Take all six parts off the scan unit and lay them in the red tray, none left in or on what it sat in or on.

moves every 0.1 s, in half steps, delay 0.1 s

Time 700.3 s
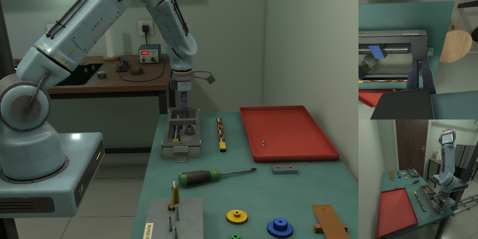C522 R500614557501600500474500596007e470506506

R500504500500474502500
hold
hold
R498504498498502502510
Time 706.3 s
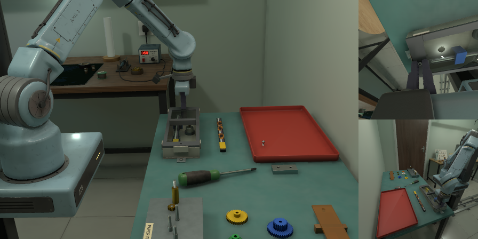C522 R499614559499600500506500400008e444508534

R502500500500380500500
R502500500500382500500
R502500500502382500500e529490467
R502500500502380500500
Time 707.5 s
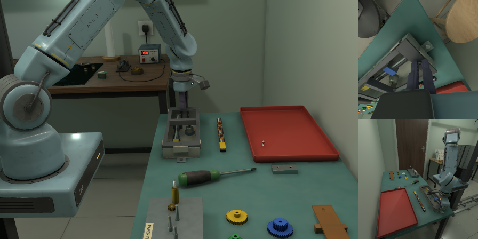C522 R499614557500600500539500592008e466504511

R504500501502384500500
R505500503502390500510
R504500501500428502509
R502500502500472502500
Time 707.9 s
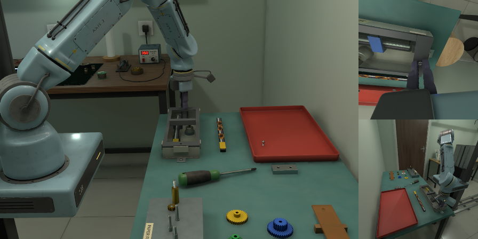C522 R500614557500600500459500591012e472507504

R500502500500496500500
hold
hold
hold
R497500496500550500500
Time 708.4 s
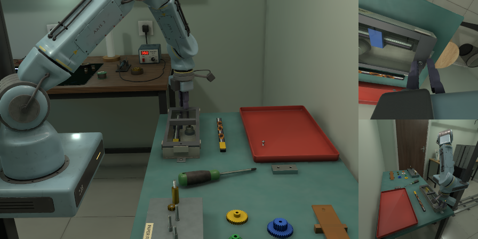C522 R500614557500600500454500589017e473507503

R497500492500600500500
R493500495500618500500
R491500497500618500500e464486535
R492500501500620500500
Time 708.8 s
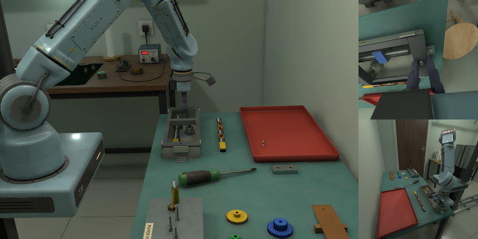C522 R499614556500600500511500599017e469505507

R493498505500618498500
R495500505500618500500
R495500509500620500500
R499500508500620500500
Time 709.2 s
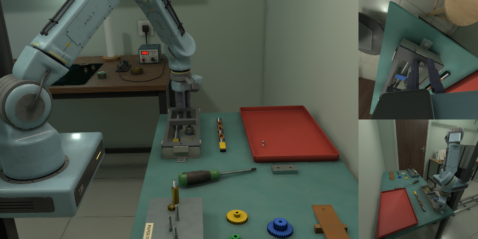C522 R497614557500600500584500554017e462503514

R499500508500618498500
R501502508498618500500e463506543
R501502508500618500500
R503500508500620500500
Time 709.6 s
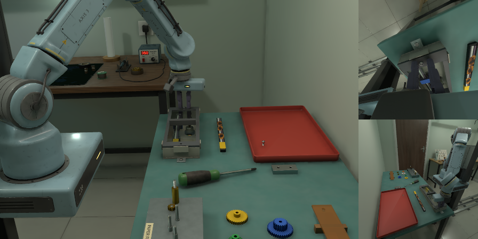C522 R497614558500600500595500468017e454504522

R507498505500618500500
R509500505500618500500
R509502503500620500500
R508500501500618500500e465522543
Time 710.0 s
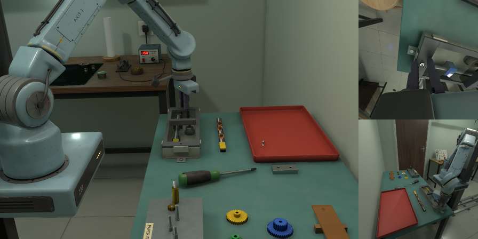C522 R499614560500600501534501406017e448506530

R508500499500618500500e465526543
R506500497500618500500
R507502495500618500500
R505500495500620500500
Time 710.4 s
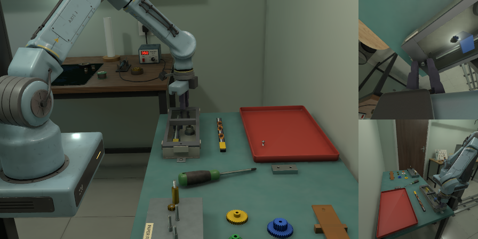C522 R500614559500600500448500414017e441511539

R505500493500620500500
R503500491500618500500
R501502492500618500500
R499500492500618498500e466544538
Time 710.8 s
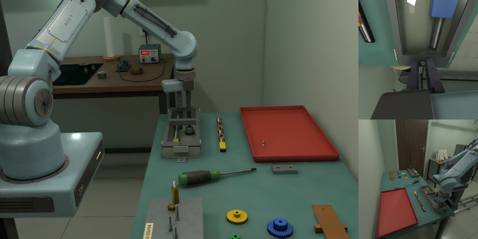C522 R501614558500600500401500487017e434518546

R496500491500618498500e466546536
R495502493502618500500e469546534
R495502493502618500500
R494500499500618500500
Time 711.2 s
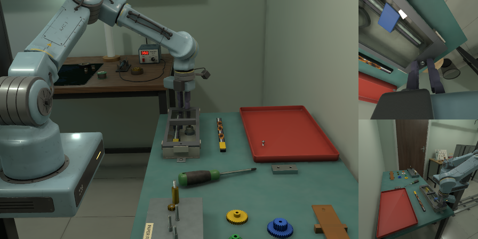C522 R501614556500600500428500569017e427528554

R491500504500612500483
R494500503500568498500
R498502500500524498500
R500502500500504500500
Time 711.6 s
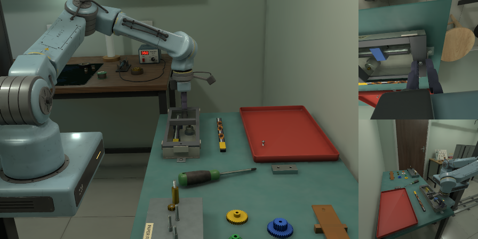C522 R499614556500600500493500600010e422537559

hold
hold
R500502500500490500500
R502502500500450500500
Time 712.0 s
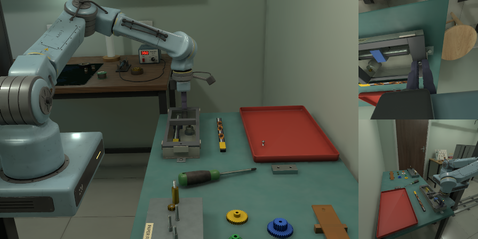C522 R499614557500600500495500600008e422537559

R504502499500406500500
R504502501498384502500
R504502501498380502500e527454471
R504502501498380500500
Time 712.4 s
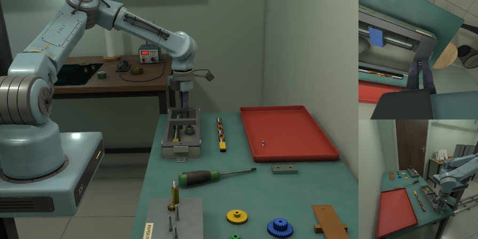C522 R500614557500600500441500581007e426529555

R504502501498382500500
R502502502498380500500
R502502502498380502500
R502502502498380502500
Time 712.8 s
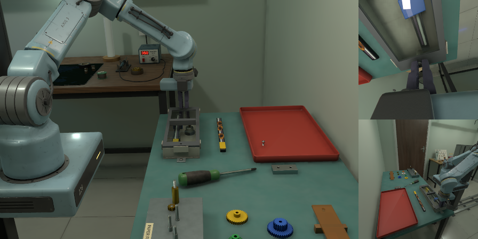C522 R500614558500600500400500505007e432519548

R502502502500382500500e533470466
R502502502500380500500
R502502502500380500500
R502502502500380500500
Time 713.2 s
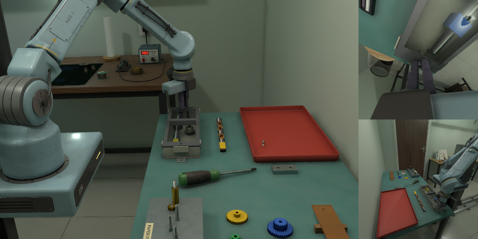C522 R499614559499600500434500425008e439512540

R502502500500380498500
R502502500500380498500
R502502500500380498500
R502502500502380500500e531488466
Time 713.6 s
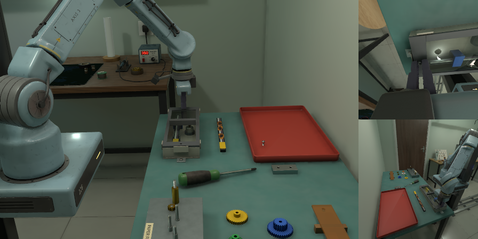C522 R498614558499600500517500401007e446507532

R502502500502380500500
R502502500500380500500
R504502499500382500500
R504502499502380500500
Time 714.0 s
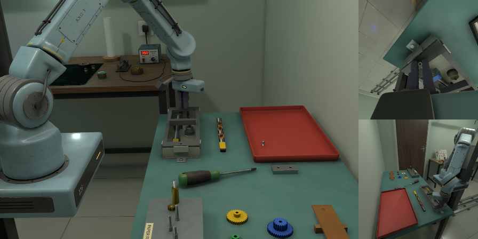C522 R498614558499600499588500452008e453504524

R504502499502380500500
R504502499502382500500
R504502499502382502500
R504502499502380502500e533504468
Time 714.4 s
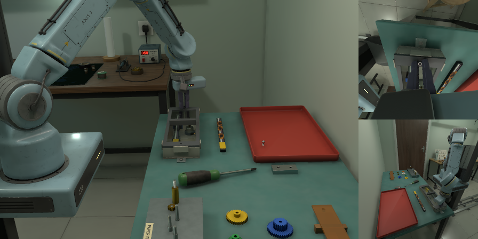C522 R498614557500600499592500538007e460504516

R504502499502380502500
R506502501500380500500
R506502501500380500500
R504502501500382502500
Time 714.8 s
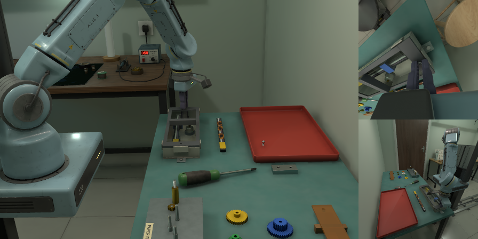C522 R499614557500600500528500596008e467505509

R505502503500388502510
R504500501500432502500
R502500502500474500500
hold
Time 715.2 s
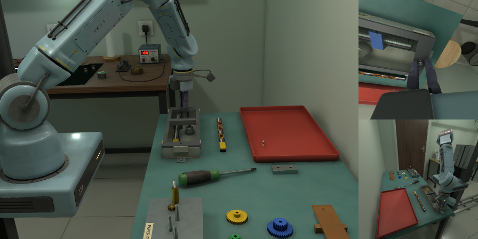C522 R500613557500600500456500590018e473507503

hold
hold
R497502496500550502500
R495502493502600500500e473486521
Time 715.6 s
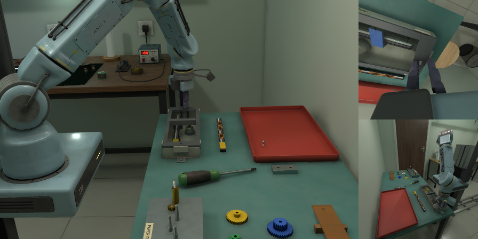C522 R500613557500600500458500591018e473507503

R495500495500618500500e462482529
R493498497500620500500
R492500501500620500500
R492500503500618498500
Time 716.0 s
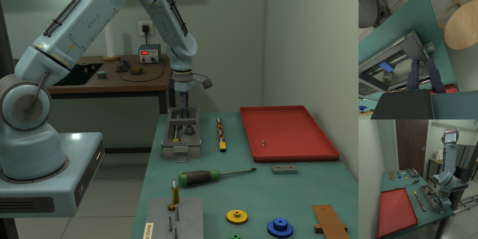C522 R499614556500600500543500590018e467504509

R495500507500620498500
R495500509500618500500
R497500509500618500500
R499500508500620500500
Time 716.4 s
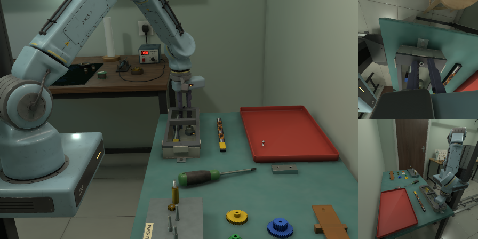C522 R497614557500600501597500523018e460503516

R501500508500618500500e463506543
R503500508498618500500
R503500508498618500500
R507500505500618498500
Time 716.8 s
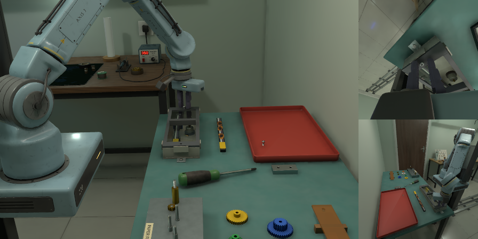C522 R498614559500600500579500438018e452504525

R507500503500618498500
R507502503500618500500
R508502501500620500500
R510500498500620500500
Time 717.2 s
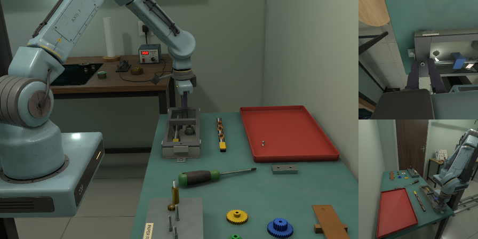C522 R499614560500600500501500400018e446507532

R508500497500618500500e467526540
R507500495500618500500
R505500495500618498500
R505500493500620498500
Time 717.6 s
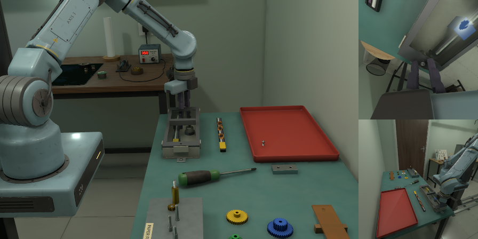C522 R501614559500600500423500436018e439513541

R503502491502618500500
R501502492502616500500
R499500492500618500500e468542536
R497500492500618500500e466546536
